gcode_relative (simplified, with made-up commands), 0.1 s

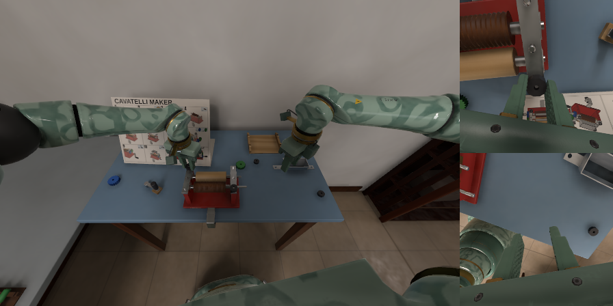R 405 -262 196, 0 2 -100, 42 -91 -1, 36. L 522 71 123, -1 1 -100, 50 87 0, 24. Base. Camera 145 -14 590, 66 -13 -74, -19 -98 0

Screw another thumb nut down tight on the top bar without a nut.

T2 G91 G1 X-0.3 Y1.0 Z-1.0 A0.2 B0.0 C-0.1 S0.0
